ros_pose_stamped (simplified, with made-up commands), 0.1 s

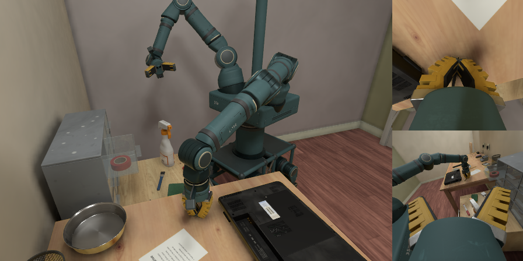R 460 -194 1017, 32 94 -7, 93 -33 -14, 87. L 710 387 743, 0 0 -100, 54 -84 0, 0. Camera 1029 819 1275, -54 -72 -45, -79 61 -4
right_pose: {position: {x: 0.4604, y: -0.1938, z: 1.0170}, orientation: {x: -0.623, y: -0.383, z: -0.525, w: 0.435}}
right_gripper: {position: 0.0870}
left_pose: {position: {x: 0.7105, y: 0.3868, z: 0.7430}, orientation: {x: -0.959, y: -0.283, z: 0.002, w: 0.001}}
left_gripper: {position: 0.0000}

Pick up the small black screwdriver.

right_pose: {position: {x: 0.4601, y: -0.1939, z: 1.0171}, orientation: {x: -0.623, y: -0.383, z: -0.525, w: 0.435}}
left_pose: {position: {x: 0.7051, y: 0.3835, z: 0.7410}, orientation: {x: -0.957, y: -0.291, z: 0.002, w: 0.001}}
